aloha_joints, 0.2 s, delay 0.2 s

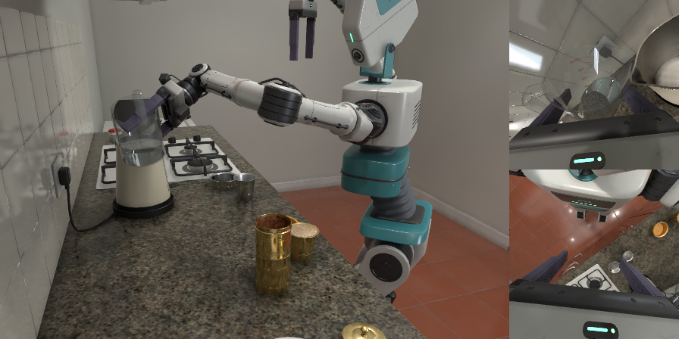R joints 160 -10 -112 47 -17 115 -120, 300 56 431, 0 0 -100, 0 100 0, 128. L joints 128 64 -118 93 -133 98 32, 525 611 246, 28 80 -53, 39 -60 -70, 115. Torso joints 349. Camera -182 1325 492, 43 -84 -32, -89 -46 0
[2.229, 1.123, -2.062, 1.619, -2.319, 1.711, 0.567, 0.90, 2.786, -0.173, -1.962, 0.818, -0.293, 2.011, -2.098, 1.00, 0.349]

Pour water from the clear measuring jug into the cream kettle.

[2.243, 1.121, -2.072, 1.641, -2.341, 1.686, 0.454, 0.82, 2.787, -0.170, -1.961, 0.822, -0.292, 2.009, -2.097, 1.00, 0.349]
